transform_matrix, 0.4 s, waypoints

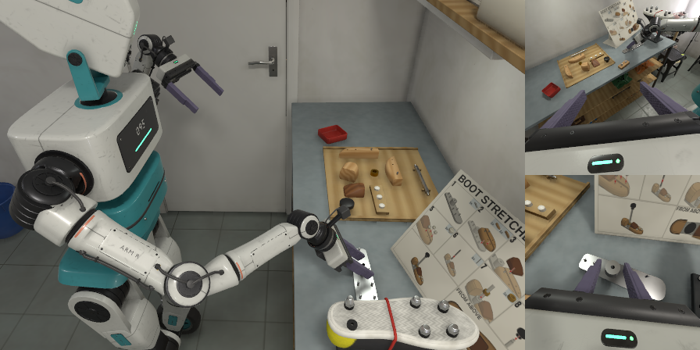R 698 -32 35, 65 18 -73, 27 -96 0, 52. L 204 378 322, 74 -32 -59, -41 -91 -2, 128. Base. Camera 525 -704 843, -11 79 -60, 99 11 -4
right matrix: 0.705 0.275 0.654 0.698 0.204 -0.961 0.184 -0.032 0.679 0.004 -0.734 0.035; gripper: 0.052
left matrix: 0.538 -0.405 0.739 0.204 -0.254 -0.914 -0.316 0.378 0.804 -0.018 -0.595 0.322; gripper: 0.128
base: 0.000 0.000 0.000

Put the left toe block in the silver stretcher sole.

right matrix: 0.703 0.282 0.653 0.698 0.209 -0.959 0.190 -0.028 0.680 0.003 -0.733 0.129
left matrix: 0.538 -0.405 0.739 0.204 -0.254 -0.914 -0.316 0.378 0.804 -0.018 -0.594 0.322
